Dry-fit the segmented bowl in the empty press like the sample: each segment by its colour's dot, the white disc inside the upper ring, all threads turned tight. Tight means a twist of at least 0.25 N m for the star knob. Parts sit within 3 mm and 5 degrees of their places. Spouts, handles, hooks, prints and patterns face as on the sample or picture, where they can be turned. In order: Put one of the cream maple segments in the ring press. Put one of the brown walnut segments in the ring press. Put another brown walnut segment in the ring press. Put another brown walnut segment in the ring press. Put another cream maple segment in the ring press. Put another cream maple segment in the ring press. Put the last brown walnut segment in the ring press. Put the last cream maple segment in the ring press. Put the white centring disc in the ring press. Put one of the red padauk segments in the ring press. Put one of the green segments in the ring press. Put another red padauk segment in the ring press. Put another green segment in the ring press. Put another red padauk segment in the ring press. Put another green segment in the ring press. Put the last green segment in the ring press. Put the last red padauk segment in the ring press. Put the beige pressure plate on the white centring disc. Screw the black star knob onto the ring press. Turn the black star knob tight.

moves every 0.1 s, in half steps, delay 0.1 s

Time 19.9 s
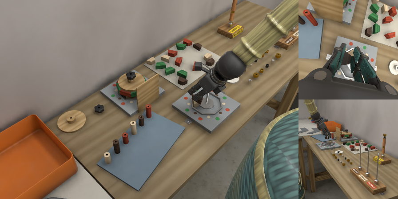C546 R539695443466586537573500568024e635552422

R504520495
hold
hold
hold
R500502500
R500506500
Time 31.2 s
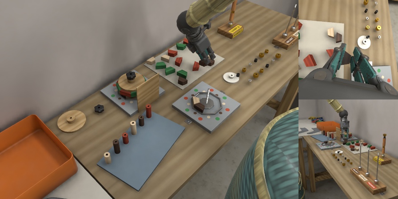C546 R555692495545587522544500410024e582557415

R503504458500540500500
R503504458500538500500
R503504458500538500500
R503504458498540499500e514506513
R503506458497540501500e533508525
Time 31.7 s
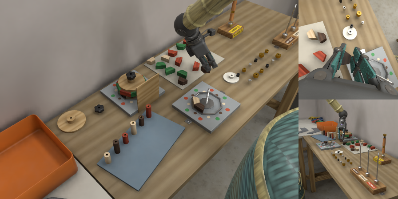C546 R556693484550586506509501400024e578558414

R506508459499540502500e525504517
R506506459500540500500e510502507
R503504458500540500500
R503506458500538500500
R505506458499538502500
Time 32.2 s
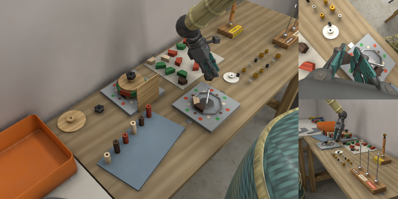C546 R557694473548587487472501404024e583558417

R505506458499540502500
R505506458500540500500
R506508459498540499500
R506508459498538499500
R505512457500534500500
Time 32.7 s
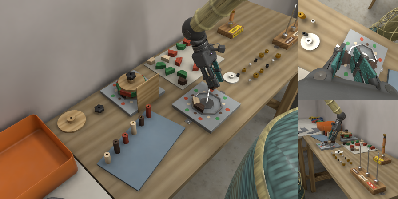C546 R559696461540587470439500420024e584557416

R503516458500526500500
R501518472499516502500
R499516491
R500510500
R498502499
